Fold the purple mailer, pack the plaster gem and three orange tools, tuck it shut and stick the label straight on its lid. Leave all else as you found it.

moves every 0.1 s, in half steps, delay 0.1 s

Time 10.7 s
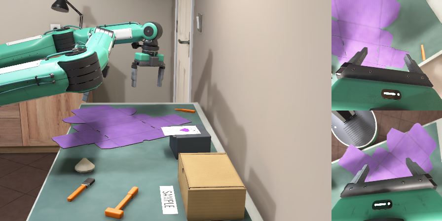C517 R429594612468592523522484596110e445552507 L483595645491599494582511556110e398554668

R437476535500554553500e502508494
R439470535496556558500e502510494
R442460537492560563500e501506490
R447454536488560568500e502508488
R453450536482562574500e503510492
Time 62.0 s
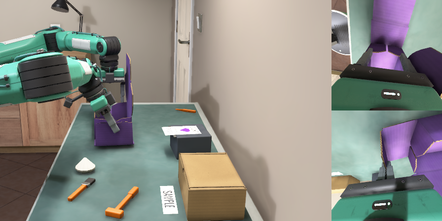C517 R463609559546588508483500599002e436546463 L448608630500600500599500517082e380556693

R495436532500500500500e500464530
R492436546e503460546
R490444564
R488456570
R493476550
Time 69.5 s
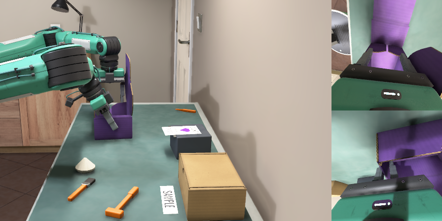C517 R459617581548587510482498598015e443547486 L448608630500600499599500517082e380557692

hold
hold
hold
hold
hold
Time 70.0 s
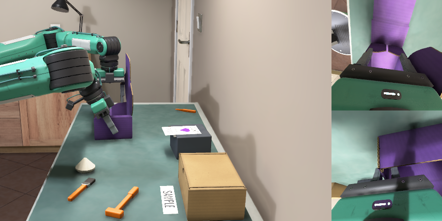C517 R459620580546588509482499598022e443548486 L448608630500600499599500517082e380557692

R502504494498502499478
hold
hold
R502502494
hold
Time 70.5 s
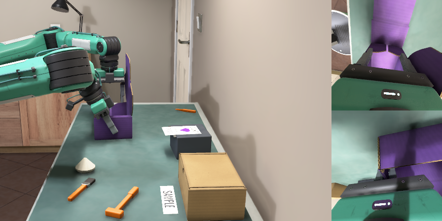C517 R459620580546588509483499598009e443548486 L448608630500600500599500517082e380557693

hold
hold
hold
hold
hold
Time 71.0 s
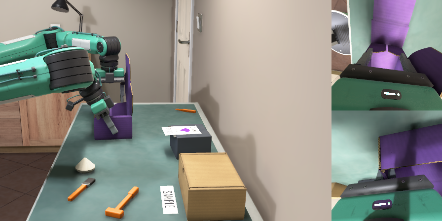C517 R459620580546588508483500599008e443548487 L448608630500600500599500517082e380557693

hold
hold
hold
hold
R501514498500500500509e501504503
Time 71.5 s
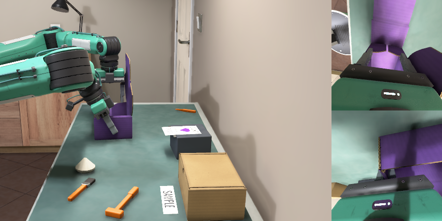C517 R459620580546588508483500599008e443548487 L448608630500600500599500517082e380557693

R501526498e503510503
R501538498e506518508
R501542498
R501544496
R503548497
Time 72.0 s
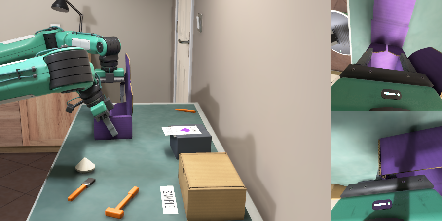C517 R459622580546588508483500599009e444549487 L448608630500600500599500517082e380557692

R503546497
R503544497499500497511
hold
hold
hold
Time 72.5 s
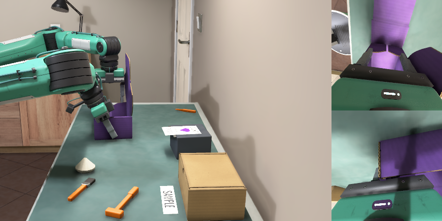C517 R458624580543590508483500599020e444550487 L448608630500600500599500517082e380557692

hold
hold
R510526497 L492486510501496498500
R510518497500500489487 L484460520501492496491
R510516497 L484458533500482489500e463476527
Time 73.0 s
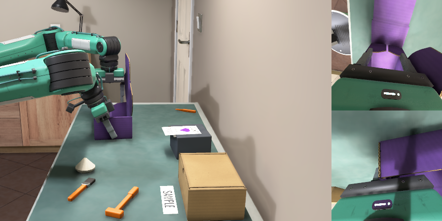C517 R458624580542590508483500599020e444550487 L447606631500600500598500519081e378555694

L485478537498472487493
R507518498 L487496542498466487500
L487500542498466487492
R507518498501500492497 L488500540498466487500
L488500540498466487493
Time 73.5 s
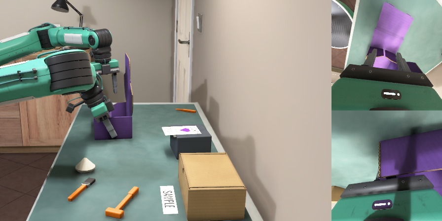C517 R458624580543590507483500599009e444549487 L444602642512599500589489543058e367554703

L490502539496466486500
L491506537496466488493
L492510535493466489500
L495512532493468489500e468508518
L498514529491468490500e468508518
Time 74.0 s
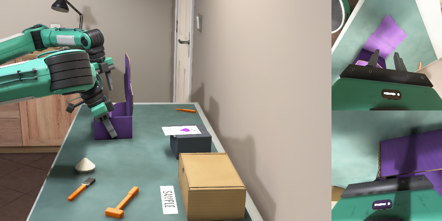C517 R458624580543590507483500598009e444549487 L441603652523597501570483569044e357557709

L499516525489468490500
L500520523487468489500
L501522522486468491496
L504526518486468493500
L506526519484468490500
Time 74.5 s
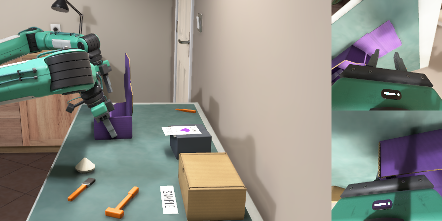C517 R458624580543590507483500598009e444549487 L441608658531595499546486588040e349561714

L504526518484468490500
L504524518484468490500
L504526518484468490500
L504526518484468490500e481514506
L504526518484468492500
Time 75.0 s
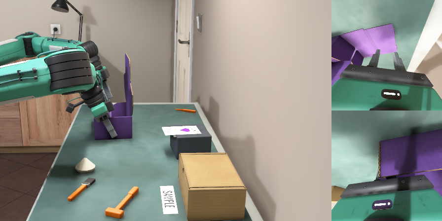C517 R458624580543590507483500598009e444550487 L442615664540592496517497598040e343566717

L506524519484468492500
L506526519484468490500
L504528518486470491500
L503532510491482495500
L502534501
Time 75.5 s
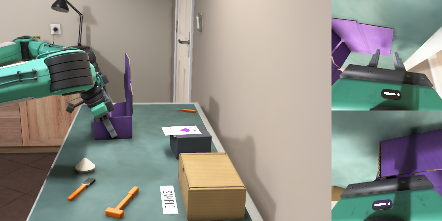C517 R458624580543590507483500598009e444550487 L444622669548588496490510599040e338571718

L499524496
hold
hold
L498504487
L497502478499498502500
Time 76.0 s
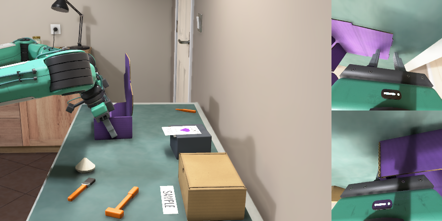C517 R458624580543590507483500598009e444550487 L444625669549587497489510599040e338572718

L499502472
L502502477
L503500484502500501500
L503496491506498502500
L503492491510494501500e524486492
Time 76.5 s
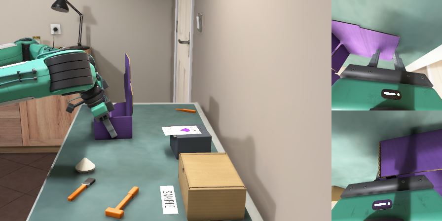C517 R458624580543590507483500598009e444550487 L444625665548588499487508599040e341572717

L503486491514494503500
L502480488516492503500
L503476484514494503500
L503466480504498499500
L503460473492504499500
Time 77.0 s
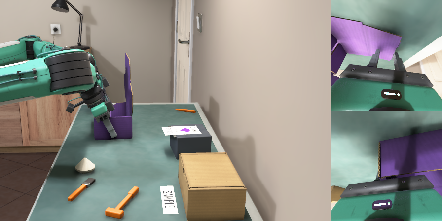C517 R458624580543590507483500598009e444550487 L444621664545588514480495598041e348567715

L504456465484508498500
L505454455482510498489
L507462450486508497500
L508476441492506499488e531486485
L511498440499502502500e543488481
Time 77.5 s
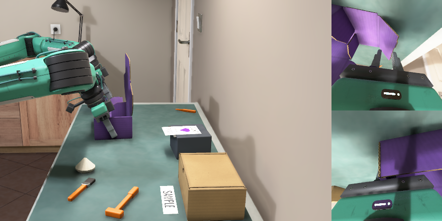C517 R458624580543590507483500598009e444550487 L445609658548588504485504599023e349564714

L511518446503498503496e548498479
L505540474505496504500e530506487
L499558504504496506494
L497560514
L499560508497500508487
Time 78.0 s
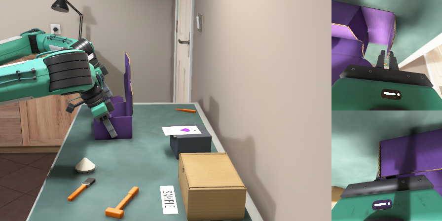C517 R458624580543590508483500598009e444550487 L446607651550586510482499598013e354561711

L499560502
hold
hold
L501532503
L504506501
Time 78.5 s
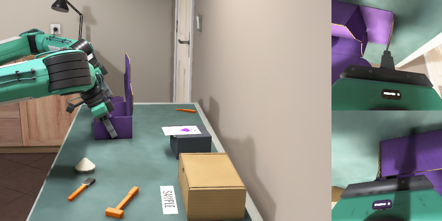C517 R458624580543590508483500598009e444550487 L446607651551586508483501598000e354562711

L504502499
L504500499501500504516
hold
L500502500
L498500499
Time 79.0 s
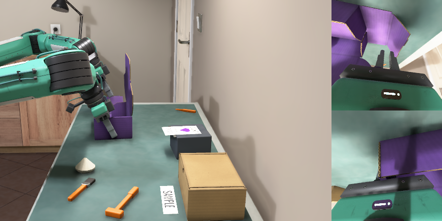C517 R458624580543590507483500598009e444550487 L447607651546588508483500598016e355561711

hold
L501504498
L501510498
L501516498
L500518500
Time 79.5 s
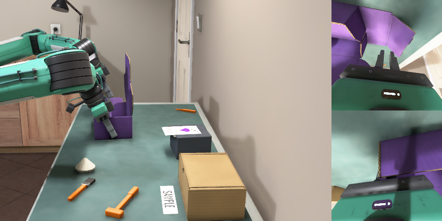C517 R458624580543590507483500598009e444549487 L447608651546588508483500598016e355562711

L500512500
hold
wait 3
L501502498
hold
hold
